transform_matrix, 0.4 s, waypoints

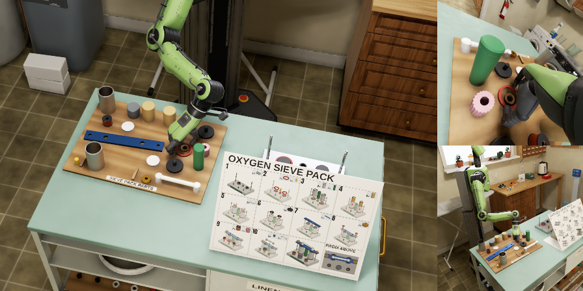R 429 -497 12, 0 0 -100, -2 -100 0, 33, tips 15 14 110, 15 80 110, 6 43 74, -10 40 66. Base. Camera 1426 -1150 1500, -49 39 -78, 58 81 4
matrix: 1.000 -0.015 0.002 0.429 -0.015 -1.000 -0.001 -0.497 0.002 0.001 -1.000 0.012; gripper: 0.033; thumb: 0.015 0.014 0.110; index: 0.015 0.080 0.110; middle: 0.006 0.043 0.074; ring: -0.010 0.040 0.066
base: 0.000 0.000 0.000

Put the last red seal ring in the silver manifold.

matrix: 1.000 0.005 0.003 0.429 0.005 -1.000 -0.002 -0.496 0.002 0.002 -1.000 0.008; gripper: 0.015; thumb: 0.015 0.018 0.107; index: 0.016 0.076 0.108
